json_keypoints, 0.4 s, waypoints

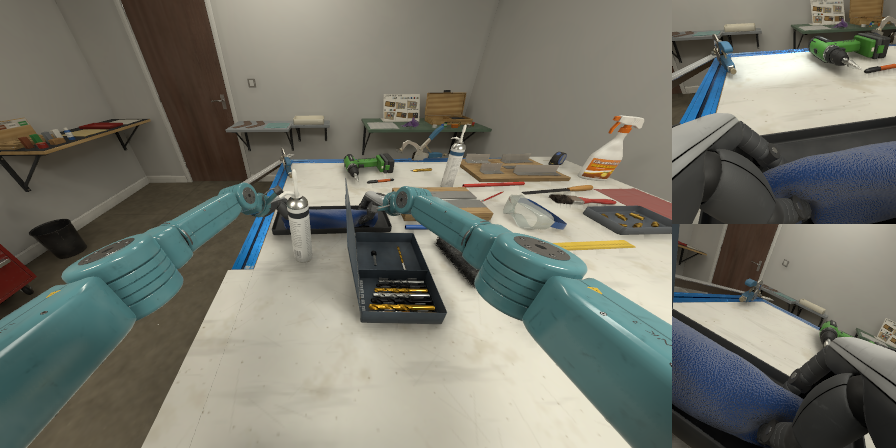R 775 -82 31, 21 39 -90, 95 13 29, 5, tips 17 32 124, 22 53 126, 4 53 126. L 764 125 29, 9 -62 -78, -98 -18 3, 6, tips 17 -32 124, 23 -53 126, 4 -53 125. Base. Head 0 35. Camera 163 0 439, 82 0 -58, 0 -100 0
{"right": {"points": [749.3, -129.1, 138.9, 763.0, -84.0, 27.7, 787.2, -80.7, 35.0], "thumb": [17.1, 32.5, 124.2], "index": [21.9, 52.7, 125.8], "middle": [3.9, 53.3, 125.7]}, "left": {"points": [753.3, 198.4, 122.5, 751.6, 122.2, 29.0, 776.7, 126.9, 28.2], "thumb": [17.1, -32.4, 124.3], "index": [23.2, -53.2, 125.8], "middle": [3.7, -52.6, 125.0]}, "base": [0.0, 0.0, 0.000], "head": [0.000, 0.618]}

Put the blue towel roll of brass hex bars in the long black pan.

{"right": {"points": [749.4, -129.6, 138.1, 745.2, -87.2, 21.6, 805.2, -78.8, 39.6], "thumb": [14.7, 18.1, 124.4], "index": [21.1, 75.1, 125.7], "middle": [4.2, 74.2, 125.6]}, "left": {"points": [753.8, 200.3, 123.5, 734.0, 120.5, 30.6, 795.8, 132.2, 28.6], "thumb": [14.4, -18.2, 124.4], "index": [20.9, -75.2, 125.1], "middle": [4.2, -73.9, 124.9]}, "base": [0.1, 0.0, 0.000]}
